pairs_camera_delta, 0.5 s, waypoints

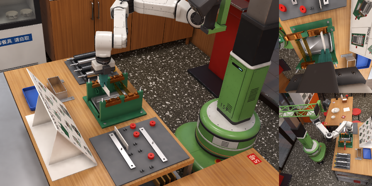R -167 -45 1603, -6 79 61, -88 24 -41, 3. Base. Camera 1953, 6 -79 -61

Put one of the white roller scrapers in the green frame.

position x=-10 y=+11 z=+28 rotation rx=+0.1 ry=-0.1 rz=+0.1 grip=-3 | base forward=+0 left=+0 turn_left=+0.0
